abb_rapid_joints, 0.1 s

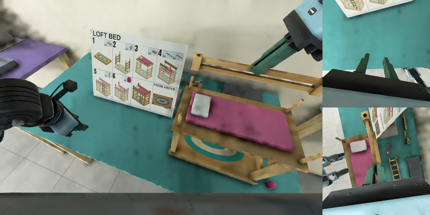R joints 140 60 -83 115 -65 86 -12, 452 -220 323, 13 35 -93, 94 -33 1, 7. L joints 94 67 -68 137 -117 89 26, 429 281 116, 34 3 -94, -61 -75 -24, 40. Torso joints 370. Base. Head 0 53. Camera 201 0 504, 60 0 -80, 0 -100 0
T_ROB_R: MoveAbsJ [139.9,59.9,-82.5,114.5,-65.4,86.3,-11.9], vmax, fine, tool0;
T_ROB_R: g_MoveTo 6.8;
T_ROB_L: MoveAbsJ [94.3,67.3,-68.3,137.4,-117.1,89.4,26.4], vmax, fine, tool0;
T_ROB_L: g_MoveTo 40.1;
Set_torso [370.5];
Set_base [0.0,0.0,0.0];
Set_head [0.1,53.0];

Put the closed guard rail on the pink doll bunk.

T_ROB_R: MoveAbsJ [138.9,60.5,-82.8,115.5,-66.3,85.4,-11.8], vmax, fine, tool0;
T_ROB_R: g_MoveTo 0.2;
Set_base [0.1,0.1,0.0];
Set_head [0.2,52.9];
